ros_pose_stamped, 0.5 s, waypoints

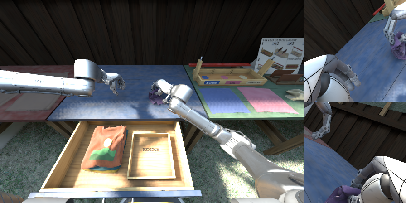R 666 -16 862, 41 34 -84, 71 46 53, 4, tips 17 42 133, 25 62 135, 7 63 135, -11 59 132. L 622 201 908, 10 -4 -99, -93 36 -10, 35, tips 14 -25 135, 25 -76 136, 6 -76 135, -12 -77 132. Base. Head 0 45. Camera 137 1 1302, 70 0 -71, 0 -100 0
right_pose: {position: {x: 0.6664, y: -0.0157, z: 0.8619}, orientation: {x: 0.451, y: 0.848, z: 0.258, w: 0.106}}
right_gripper: {position: 0.0043}
right_thumb: {thumb_x: 0.0173, thumb_y: 0.0424, thumb_z: 0.1328}
right_index: {index_x: 0.0248, index_y: 0.0624, index_z: 0.1352}
right_middle: {middle_x: 0.0069, middle_y: 0.0634, middle_z: 0.1352}
right_ring: {ring_x: -0.0114, ring_y: 0.0590, ring_z: 0.1316}
left_pose: {position: {x: 0.6223, y: 0.2014, z: 0.9082}, orientation: {x: -0.564, y: 0.824, z: -0.044, w: 0.028}}
left_gripper: {position: 0.0351}
left_thumb: {thumb_x: 0.0143, thumb_y: -0.0250, thumb_z: 0.1346}
left_index: {index_x: 0.0252, index_y: -0.0763, index_z: 0.1355}
left_middle: {middle_x: 0.0064, middle_y: -0.0764, middle_z: 0.1353}
left_ring: {ring_x: -0.0118, ring_y: -0.0771, ring_z: 0.1315}
base: {forward: 0.0000, left: 0.0000, turn_left: 0.000}
head: {pan: 0.002, tilt: 0.786}

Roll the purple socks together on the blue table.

right_pose: {position: {x: 0.6463, y: -0.0298, z: 0.8575}, orientation: {x: 0.439, y: 0.802, z: 0.368, w: 0.167}}
right_gripper: {position: 0.0000}
right_thumb: {thumb_x: 0.0173, thumb_y: 0.0489, thumb_z: 0.1308}
right_index: {index_x: 0.0238, index_y: 0.0564, index_z: 0.1331}
right_middle: {middle_x: 0.0068, middle_y: 0.0611, middle_z: 0.1343}
right_ring: {ring_x: -0.0114, ring_y: 0.0585, ring_z: 0.1316}
left_pose: {position: {x: 0.6224, y: 0.2016, z: 0.9081}, orientation: {x: -0.564, y: 0.824, z: -0.044, w: 0.028}}
left_gripper: {position: 0.0352}
left_thumb: {thumb_x: 0.0144, thumb_y: -0.0248, thumb_z: 0.1346}
head: {pan: -0.001, tilt: 0.784}
